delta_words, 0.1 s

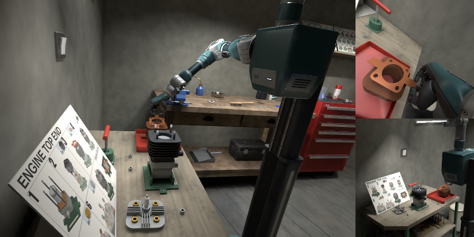R -79 350 1096, 1 100 -1, -99 1 -16, 7, tips 18 30 107, 18 61 109, 6 43 68, -10 41 61, -21 40 55. Base. Camera 1265, 4 30 95, 99 -12 0

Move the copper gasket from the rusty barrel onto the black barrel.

R right 2 up 4 near 9 cw 4 close 7t500504497i501494497m500500500r500500501l500500500 B500500500
